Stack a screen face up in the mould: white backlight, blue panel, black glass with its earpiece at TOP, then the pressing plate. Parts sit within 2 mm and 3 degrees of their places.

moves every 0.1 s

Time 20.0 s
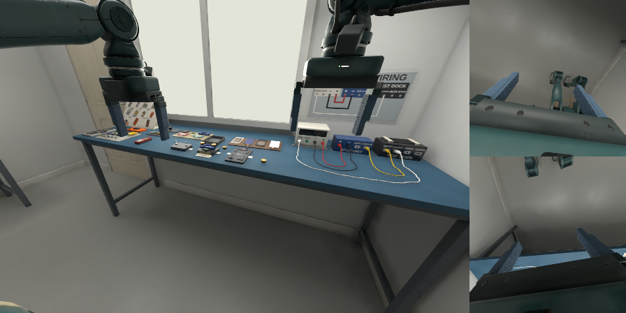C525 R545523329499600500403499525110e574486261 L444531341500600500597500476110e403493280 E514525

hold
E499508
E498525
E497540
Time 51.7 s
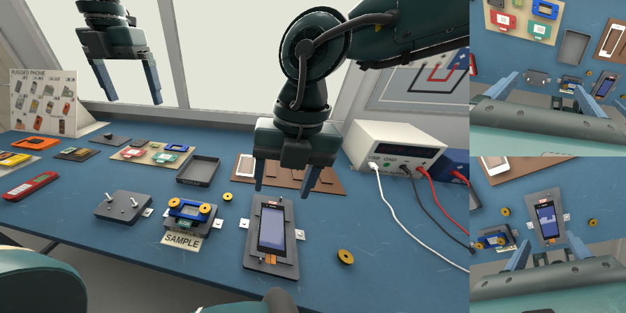C535 R520555300499600501598501478070e578479256 L443527341500600500597500477110e402489280 E513535

B501507502
B501509502
B501511502
B502513502
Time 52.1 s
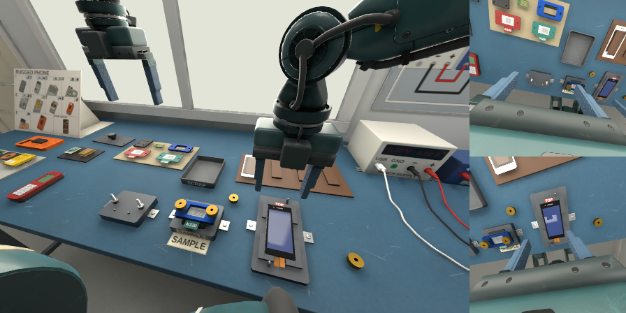C535 R520555300499600501598501478070e579479255 L443527341500600500597500477110e403489280 E513535

B502516503
B502518504
B502520504
B503521504
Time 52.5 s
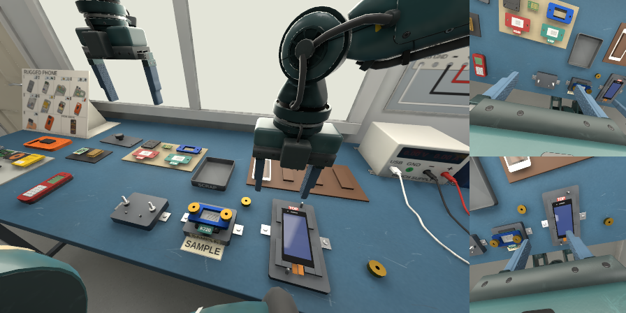C535 R520555300499600501598501478070e579479255 L443527341500600500597500477110e403489280 E513535

B503523505
B503525506
B503527506
B504529505
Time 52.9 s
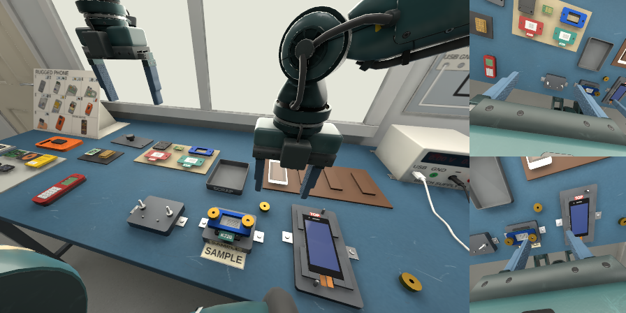C535 R520555300499600501598501478070e578479256 L443527341500600500597500477110e402489280 E513535

B504530506
B504532507
B504533507
B504534507
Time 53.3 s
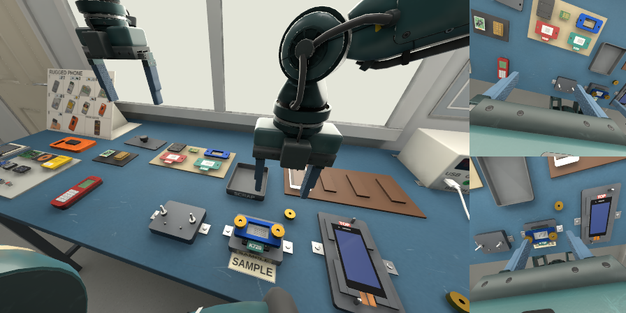C535 R520555300499600501598501478070e580479255 L443527341500600500597500477110e404489280 E513535

B504535507
B505537507
B505538507
B505538508
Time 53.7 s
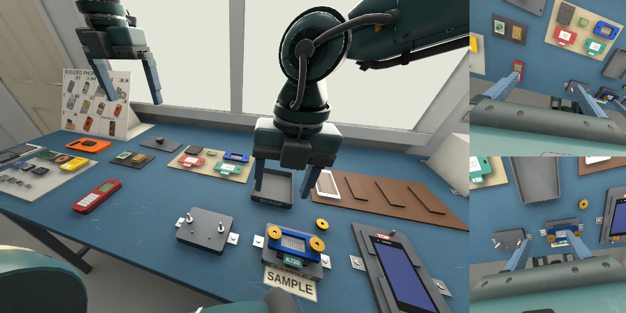C535 R520555300499600501598501478070e580479254 L443527341500600500597500477110e404489279 E513535

B505539508
B505539508
B505540508
B504540508
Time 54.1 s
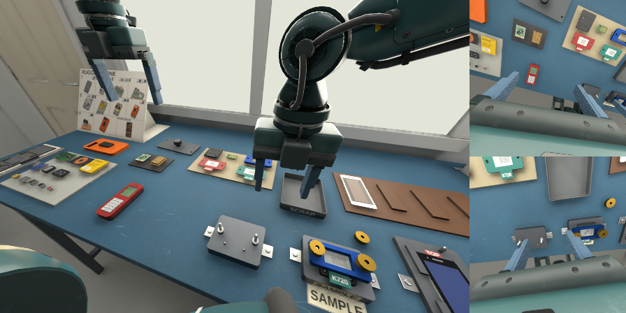C535 R520555300499600501598501478070e580479254 L443527341500600500597500477110e404489279 E513535

B504541508
B505541509
B505540509
B505540508
